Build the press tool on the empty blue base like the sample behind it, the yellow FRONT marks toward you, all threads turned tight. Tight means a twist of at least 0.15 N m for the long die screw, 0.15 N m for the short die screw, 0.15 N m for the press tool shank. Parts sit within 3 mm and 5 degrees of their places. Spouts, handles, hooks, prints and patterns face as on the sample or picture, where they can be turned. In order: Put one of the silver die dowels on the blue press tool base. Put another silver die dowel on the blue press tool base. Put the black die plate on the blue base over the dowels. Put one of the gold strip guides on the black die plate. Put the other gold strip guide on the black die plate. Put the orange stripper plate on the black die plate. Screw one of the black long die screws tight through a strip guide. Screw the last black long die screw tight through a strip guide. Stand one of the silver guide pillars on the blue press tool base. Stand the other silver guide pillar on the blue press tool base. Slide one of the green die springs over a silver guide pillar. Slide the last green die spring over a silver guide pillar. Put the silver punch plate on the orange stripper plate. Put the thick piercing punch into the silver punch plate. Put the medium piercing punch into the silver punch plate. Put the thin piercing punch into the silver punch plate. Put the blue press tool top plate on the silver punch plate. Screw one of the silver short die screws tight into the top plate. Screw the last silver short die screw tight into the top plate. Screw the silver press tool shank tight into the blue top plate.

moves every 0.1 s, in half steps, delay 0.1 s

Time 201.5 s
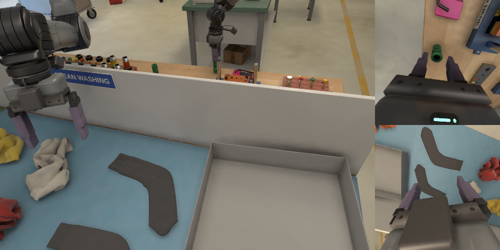C541 R425586345504597476401500484094e406566441 L524659559501600500466500406047e579548524

L498502501
hold
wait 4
L503500500
hold
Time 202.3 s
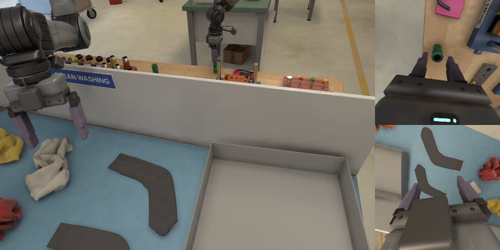C541 R425586345504597476401500484094e406566441 L524659559501600500466500406047e578549524

hold
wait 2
L500506500
L500510500
L498512501
